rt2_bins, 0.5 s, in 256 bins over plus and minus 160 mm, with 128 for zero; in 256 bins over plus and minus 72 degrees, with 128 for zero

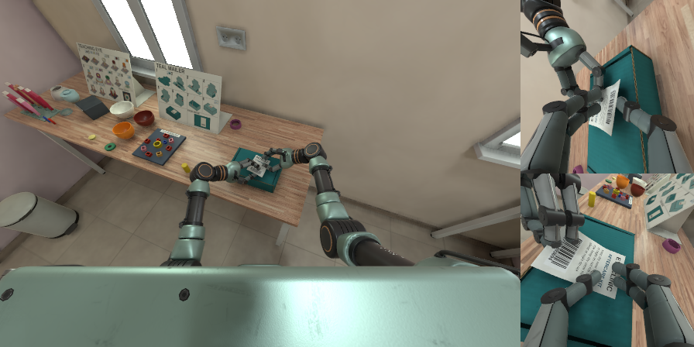R 603 -25 91, 27 79 -55, 94 -11 31, 15, tips 0 -17 146, 12 15 146, -12 15 147. L 537 23 109, 40 -76 -51, -52 27 -81, 18, tips 0 19 145, 12 -16 146, -12 -16 147. Base. Head 0 57. Camera 122 -1 738, 54 0 -84, 0 -100 0

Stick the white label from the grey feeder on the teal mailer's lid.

0 128 128 128 128 128 128 208 128 128 128 128 128 128 128 128 127 126 129 128 128 128 128 226 128 126 128 128 128 128 128 128 128 128 128 128 128 128
